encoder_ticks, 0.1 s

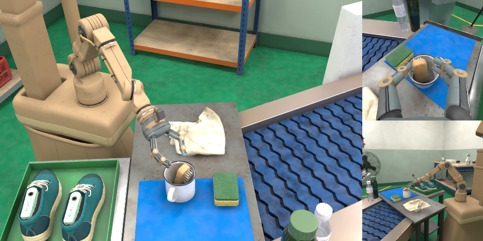R joints 31 30 102 5 -16 92, 504 -268 848, 76 -46 -47, -51 -86 3, 40, tips 0 -27 122, 10 27 123, -10 27 124. Torso joints 249. Camera 806 -909 1586, -30 69 -65, 93 37 -3
2401,2391,3203,2103,1866,3090,40,0,-27,122,10,27,123,-10,27,124,249

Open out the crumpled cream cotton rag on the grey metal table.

2397,2309,3261,2095,1903,3076,43,0,-29,122,10,29,123,-10,29,124,249
